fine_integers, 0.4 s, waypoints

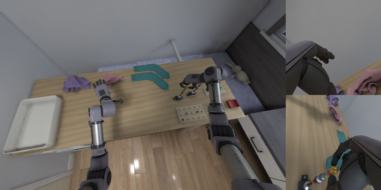R 563 -366 993, -1 -1 -100, 50 87 -1, 10, tips 15 29 108, 22 64 110, 5 43 74, -11 40 66, -27 38 59. L 606 209 1017, 52 24 -82, -80 -21 -57, 96, tips 15 12 123, 26 -105 124, 5 -106 125, -16 -106 122, -40 -102 103. Base. Camera 221 -8 1673, 43 -5 -90, -12 -99 0
56289,-36614,99293,-8045,-30343,165,973,1548,2879,10826,2239,6360,10969,500,4345,7425,-1129,3984,6567,-2714,3804,5914,60614,20893,101708,-20703,15391,-3886,9600,1502,1196,12309,2592,-10542,12444,500,-10619,12530,-1612,-10633,12168,-3972,-10202,10318,0,0,0

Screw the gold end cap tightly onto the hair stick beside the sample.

56304,-36215,99509,1246,-31435,-26,980,1507,2859,10828,2187,6315,10972,500,4326,7387,-1143,4018,6565,-2741,3791,5866,60652,20927,101737,-20705,15394,-3886,9600,1500,1195,12310,2592,-10540,12445,500,-10617,12531,-1612,-10633,12168,-3972,-10201,10319,-7,-2,-2
